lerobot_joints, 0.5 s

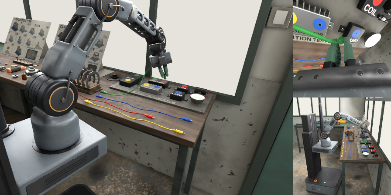R joints -1 31 85 -21 56 -36, 600 -47 119, 16 -29 -94, 72 -62 32, 11. Torso joints 380. Base. Camera -188 -544 425, 72 54 -43, 63 -78 7
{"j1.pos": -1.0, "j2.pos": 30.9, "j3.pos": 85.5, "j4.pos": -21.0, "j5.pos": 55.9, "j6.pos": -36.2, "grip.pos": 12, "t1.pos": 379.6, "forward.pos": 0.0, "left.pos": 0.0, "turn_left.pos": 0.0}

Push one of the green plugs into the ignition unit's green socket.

{"j1.pos": -4.1, "j2.pos": 33.4, "j3.pos": 80.2, "j4.pos": -8.4, "j5.pos": 51.0, "j6.pos": -24.2, "grip.pos": 0, "t1.pos": 379.6, "forward.pos": 0.0, "left.pos": 0.0, "turn_left.pos": 0.0}
